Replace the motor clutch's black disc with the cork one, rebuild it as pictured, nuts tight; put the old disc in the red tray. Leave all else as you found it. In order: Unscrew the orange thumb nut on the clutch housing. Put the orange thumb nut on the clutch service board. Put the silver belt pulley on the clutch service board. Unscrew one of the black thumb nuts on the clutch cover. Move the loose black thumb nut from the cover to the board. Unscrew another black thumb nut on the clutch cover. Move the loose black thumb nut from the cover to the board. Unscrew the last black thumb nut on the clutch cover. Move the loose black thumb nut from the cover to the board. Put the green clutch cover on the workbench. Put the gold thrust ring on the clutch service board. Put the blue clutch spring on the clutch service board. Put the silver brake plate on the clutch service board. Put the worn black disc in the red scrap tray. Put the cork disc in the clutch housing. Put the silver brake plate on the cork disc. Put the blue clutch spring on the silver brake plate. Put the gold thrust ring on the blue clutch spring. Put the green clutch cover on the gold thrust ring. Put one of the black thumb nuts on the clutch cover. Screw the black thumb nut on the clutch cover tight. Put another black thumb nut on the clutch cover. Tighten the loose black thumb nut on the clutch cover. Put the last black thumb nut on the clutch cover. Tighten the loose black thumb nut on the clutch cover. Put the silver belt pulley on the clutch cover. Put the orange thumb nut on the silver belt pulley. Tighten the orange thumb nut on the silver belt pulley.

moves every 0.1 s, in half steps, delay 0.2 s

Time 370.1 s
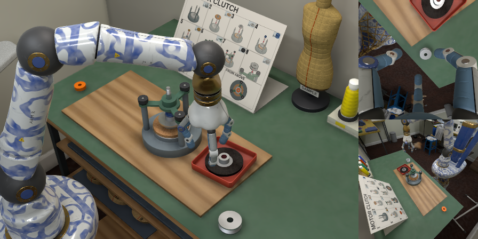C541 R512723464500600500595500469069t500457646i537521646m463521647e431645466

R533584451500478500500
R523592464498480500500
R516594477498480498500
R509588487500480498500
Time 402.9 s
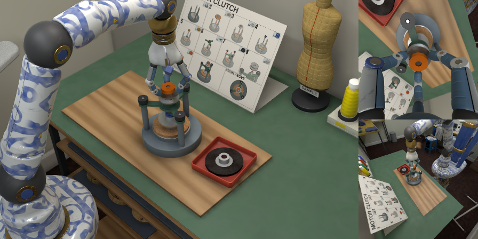C541 R484720533500600499402500519048t500468647i527516647m472516647e430646473

R498500502500418500500t500505500m505497500
R500500500502462500500t500505500i495497500m505497500
Rt500505500i495497500m505497500
R500500500500500500500t500501500i499499499m502499499
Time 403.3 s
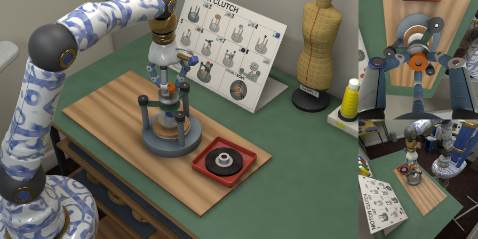C541 R484720533500600499412500453037t500473647i523513647m477513647e432646472

R500500500t500504498i494496497m507497497
Rt500507497i490494495m512494495
Rt500510496i487492494m514492494
R500498500500522500500
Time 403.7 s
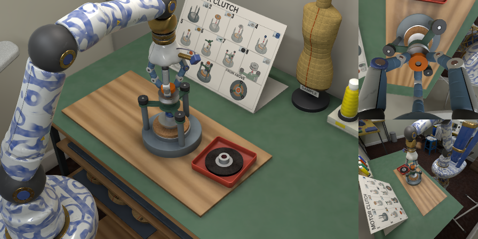C541 R484720533500600500412500452034t500475646i522513647m478512647e432646472

R500498500500564500500m513493494
R500500500500592500500i487494495
R500500500500600500500
R500498500500602500500m512492494
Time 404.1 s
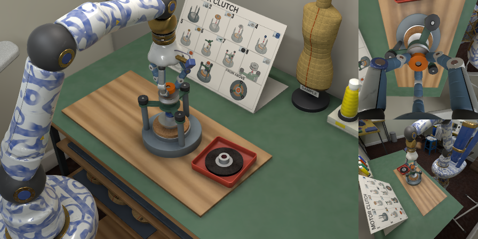C541 R484720533500600500400500492033t500475646i522512646m479513647e431646473

R500498500500602500500
R500500500500602500500
R500498500500602500500
R500498500500600500500
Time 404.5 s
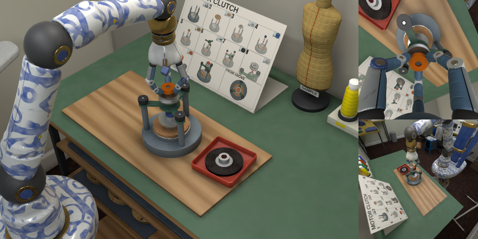C541 R484720533500600500424500564033t500475646i522512646m479512647e429645474

R500500500500600500500
R500500500500602500500
R500498500500602502500
R500498500500602502500
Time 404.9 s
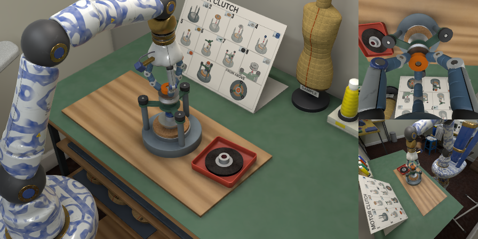C541 R484720533500600500500500600033t500475646i522512646m479512647e427645476

R500500500500600500500
R500500500500600498500
R500498500500602500500
R500498500500602500500
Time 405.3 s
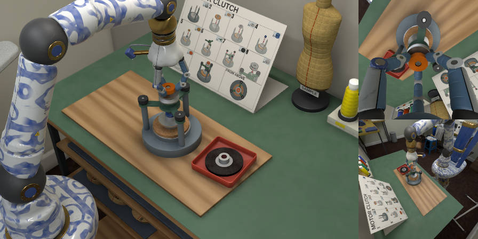C541 R484720533500600500563500578033t500475646i522512646m479512647e426645477

R500500500500602500500
R500500500500602500500
R500500500500602500500
R500498500500602500500i487495494m511492494
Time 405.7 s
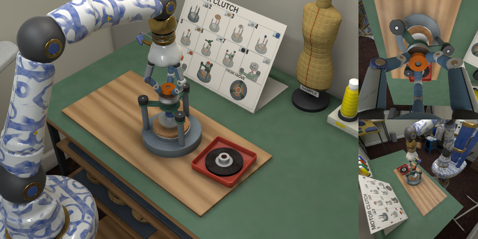C541 R484721533500600500599500511033t500475646i522512646m479512646e425645479

R500498500500602500500
R500500500500600500500
R500500500500600500500
R500498500500602500500t500505498i494497498m506496498
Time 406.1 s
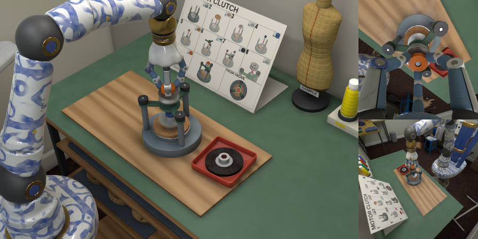C541 R484721533500600500579500438033t500475646i521512646m478512646e423645480

R500498500500602500500t500499500i500499500m501500500
R500498498500576500500i501500500m499500500
R500500500498534500500t500498500i501501500m499500500
R500500500498484500500t500498500i501502500m498501500
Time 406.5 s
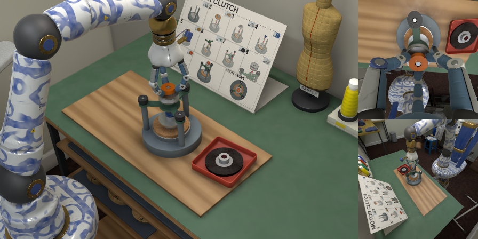C541 R484721533500600500520500402036t500474647i523512647m477513647e422645481

R500500500500434500500t500497500i502502500m498501500
R500498500502406500500t500496500i504503500m496503500
R500498500500400500500t500496500i504502500
R500500500500400500500
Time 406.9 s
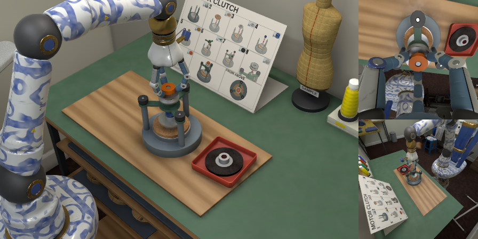C541 R484721533500600500556500417042t500471647i525514647m475514647e423645481

R500500500500400500500
R500500498500400500500
R500500500500398500500
R500500500500398500500
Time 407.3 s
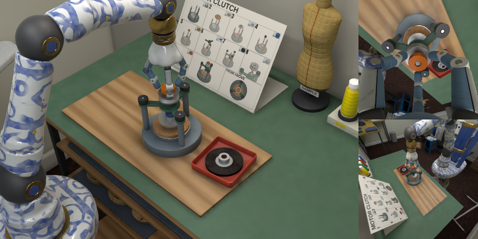C541 R484721533500600499598500479048t500468647i527516647m472516647e424645479

R500500500500400500500
R500500500500400500500
R500500500500400500500
R500500500500400502500
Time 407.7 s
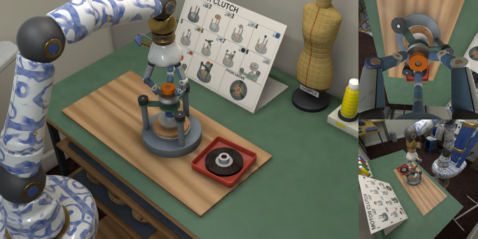C541 R484721533500600500584500554048t500468647i527516647m472516647e425645478

R500500500500398502500
R500500500500398500500
R500498498500400500500
R500498498500400500500
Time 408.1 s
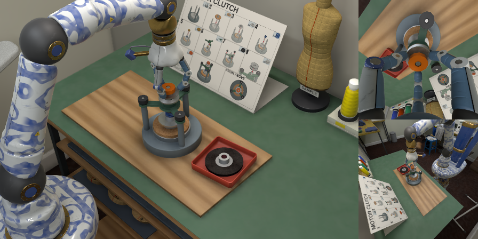C541 R484721533500600500522500598048t500468647i527516647m472516647e427645477

R500500500500398500500
R500500500500400500500
R500500500500400500500
R500498500500400500500
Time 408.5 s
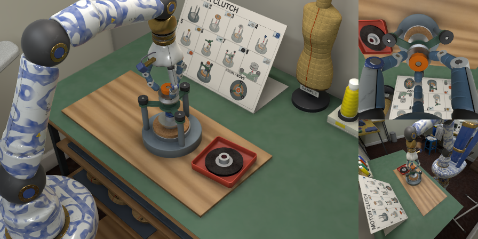C541 R484721533500600499447500585048t500468647i527516647m472516647e428645475

R500498500500398500500
R500500500500400500500
R500500500500400500500
R500500500502400500500t500505500i496497500m505497500
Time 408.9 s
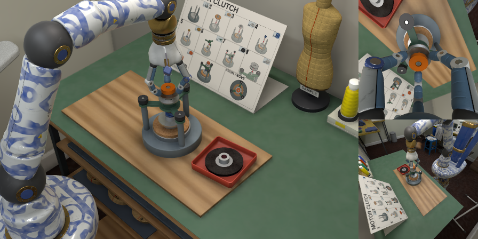C541 R484720533500600499403500524048t500468647i527516647m472516647e429646474

R500500500502400500500
R500500500500422500500t500505500i496498500m505497500e513502489
R500500500500464500500t500505500i495498500m505497500
Rt500505500i495498500m505497500
